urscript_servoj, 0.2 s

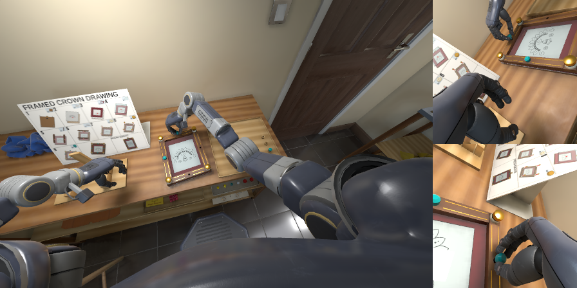R joints -16 54 -11 36 39 -66 -57, 603 84 858, 1 1 -100, 30 95 1, 11, tips 14 33 124, 24 58 125, 6 59 125, -10 42 59, -21 41 54. L joints 94 94 -118 116 90 -26 -14, 373 313 931, 0 0 -100, -86 50 0, 34, tips 15 -22 124, 24 -71 126, 6 -71 125, -10 -40 66, -21 -39 60. Torso joints 621. Base. Head -13 57. Camera 102 -13 1469, 52 -12 -84, -22 -97 0
servoj([-0.2809, 0.9393, -0.1932, 0.6316, 0.6857, -1.1506, -0.9879]) # right
rq_move(227) # right
set_thumb([0.014, 0.033, 0.124]) # right
set_index([0.024, 0.058, 0.125]) # right
set_middle([0.006, 0.059, 0.125]) # right
set_ring([-0.010, 0.042, 0.059]) # right
set_little([-0.021, 0.041, 0.054]) # right
servoj([1.6421, 1.6467, -2.0658, 2.0322, 1.5680, -0.4536, -0.2364]) # left
rq_move(163) # left
set_thumb([0.015, -0.022, 0.124]) # left
set_index([0.024, -0.071, 0.126]) # left
set_middle([0.006, -0.071, 0.125]) # left
set_ring([-0.010, -0.040, 0.066]) # left
set_little([-0.021, -0.039, 0.060]) # left
set_torso([0.621])
set_base([0.000, 0.000, 0.0000])
set_head([-0.2265, 0.9997])

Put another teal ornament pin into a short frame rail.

servoj([-0.2821, 0.9384, -0.1913, 0.6197, 0.6888, -1.1399, -0.9972]) # right
rq_move(255) # right
set_thumb([0.015, 0.040, 0.123]) # right
set_index([0.023, 0.054, 0.124]) # right
set_middle([0.006, 0.056, 0.124]) # right
set_ring([-0.010, 0.042, 0.060]) # right
set_head([-0.2251, 0.9988])
